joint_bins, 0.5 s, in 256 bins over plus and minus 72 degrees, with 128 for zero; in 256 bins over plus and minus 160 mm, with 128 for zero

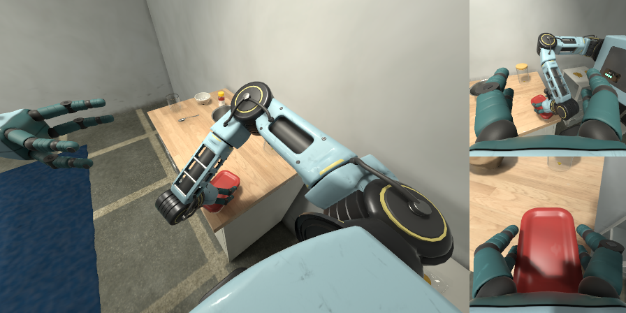R joints 97 10 -127 108 -105 105 80, 399 -176 74, 27 -74 -62, -94 -34 0, 86, tips 19 -51 131, 19 51 131, -19 54 131, -19 -54 131. L joints 54 24 -23 87 -54 90 -139, 451 45 403, -35 -93 -10, -94 35 2, 112, tips 19 66 131, 19 -66 131, -19 -66 131, -19 66 131. Torso joints 798. Camera 118 -43 586, 54 -38 -75, -57 -82 0

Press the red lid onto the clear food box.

128 128 128 128 128 128 128 255 128 117 128 128 140 128 128 145 137 128 112 138 128 128 128 128 128 128 128 255 128 128 128 128 128 128 128 128 128 128 128 128 128
